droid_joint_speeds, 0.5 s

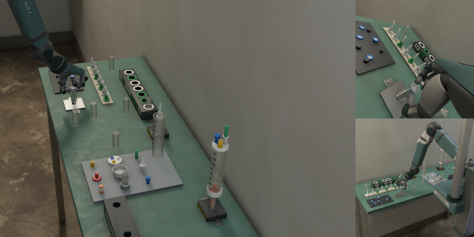R joints -31 47 117 -22 2, 501 283 61, 0 3 -100, 88 48 1, 17, tips 17 24 107, 17 69 108, 7 44 67. Torso joints 771. Base. Camera 497 -1267 980, 21 81 -56, 98 -21 6

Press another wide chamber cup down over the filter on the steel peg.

[-0.01, -0.09, 0.01, 0.12, -0.07, 0.84, 0.000, 0.000, 0.000, 0.001, -0.003, 0.001, 0.000, -0.002, 0.008, 0.000, 0.000, 0.000, 0.000]
